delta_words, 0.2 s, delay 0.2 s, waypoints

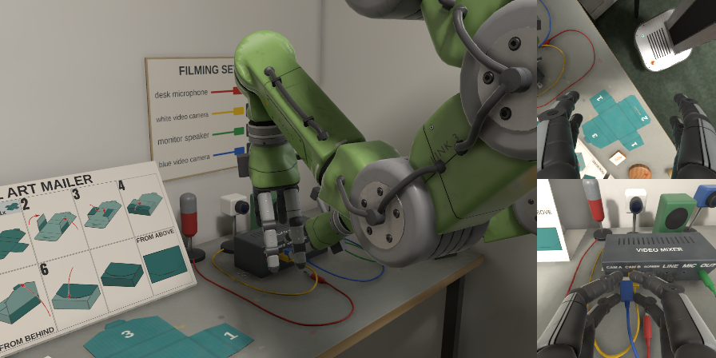R 59 419 1065, -57 55 61, 73 0 69, 7, tips 19 -12 147, 18 12 147, -18 17 148, -18 -16 148. L 14 267 711, 8 99 10, 13 9 -99, 126, tips 18 74 147, 18 -74 147, -18 -74 147, -18 74 147. Base. Camera 507, 0 24 97, 100 0 0

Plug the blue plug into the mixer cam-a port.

R left 29 down 24 near 4 tipleft 1 close 1t500501500i500499500m500485494r500515494 L right 0 tipaway 0 B500500500
